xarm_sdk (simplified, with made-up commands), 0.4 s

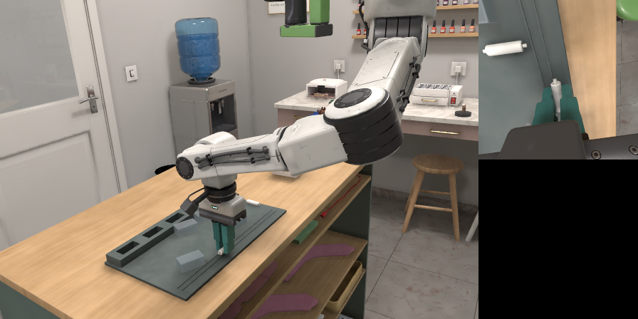R 491 382 34, 0 0 -100, -96 -27 0, 10. Base. Camera -157 830 531, 74 -58 -35, -63 -77 -6
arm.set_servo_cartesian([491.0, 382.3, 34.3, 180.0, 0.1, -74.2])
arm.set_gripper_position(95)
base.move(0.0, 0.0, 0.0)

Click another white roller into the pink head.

arm.set_servo_cartesian([530.8, 307.0, 70.5, 179.9, 0.1, -73.7])
arm.set_gripper_position(5)
